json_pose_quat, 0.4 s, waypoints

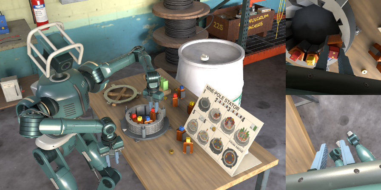R 442 -140 133, 0 0 -100, -52 -86 -1, 30. L 387 312 134, 0 1 -100, 100 0 0, 22. Base. Camera 1164 -901 1130, -49 70 -53, 84 55 -5
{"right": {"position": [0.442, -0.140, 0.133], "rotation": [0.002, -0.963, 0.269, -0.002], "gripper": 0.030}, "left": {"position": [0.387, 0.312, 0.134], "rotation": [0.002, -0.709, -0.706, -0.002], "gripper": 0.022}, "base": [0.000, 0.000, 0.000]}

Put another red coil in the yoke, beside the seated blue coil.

{"left": {"position": [0.387, 0.312, 0.126], "rotation": [0.003, -0.709, -0.706, -0.007], "gripper": 0.000}}
